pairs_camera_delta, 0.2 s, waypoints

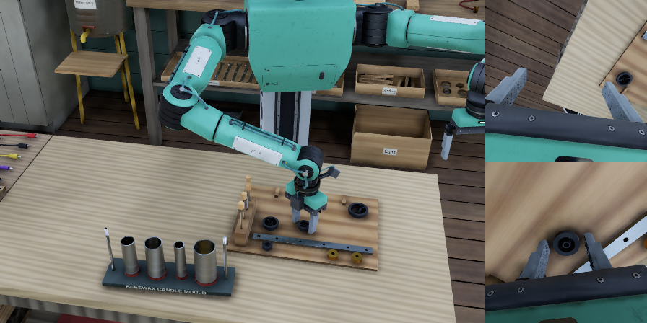R 171 172 1653, 0 81 59, 67 43 -60, 51. L 573 -23 1511, 1 81 59, -100 5 -6, 110. Camera 1923, -1 -81 -59

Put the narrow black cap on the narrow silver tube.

R: position x=+0 y=+0 z=+0 grip=-40
